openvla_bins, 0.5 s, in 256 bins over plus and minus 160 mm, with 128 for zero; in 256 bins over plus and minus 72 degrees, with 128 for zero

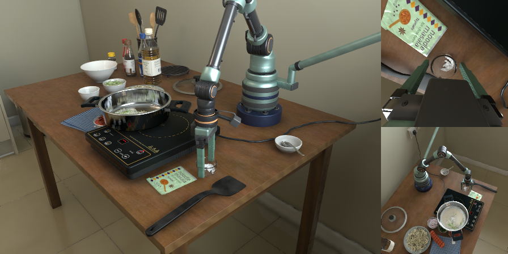R 47 111 954, 3 89 45, 36 -43 83, 80. Camera 556, -3 -89 -45

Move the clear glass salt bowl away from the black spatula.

128 128 128 128 128 128 158
